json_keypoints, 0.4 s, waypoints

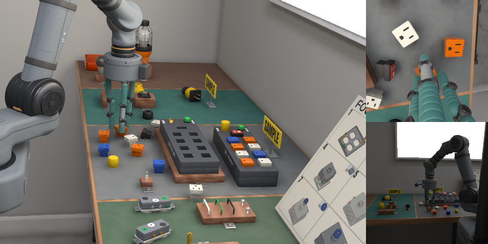R 393 307 855, 0 1 -100, -82 -57 0, 33. Base. Camera 229 -1182 1425, 21 91 -34, 98 -20 7
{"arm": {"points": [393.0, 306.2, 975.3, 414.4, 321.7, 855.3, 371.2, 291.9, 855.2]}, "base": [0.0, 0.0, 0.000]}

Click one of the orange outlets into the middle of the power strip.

{"arm": {"points": [426.4, 270.0, 1025.3, 443.1, 281.3, 905.2, 409.1, 257.8, 905.4]}, "base": [0.0, -0.6, 0.000]}
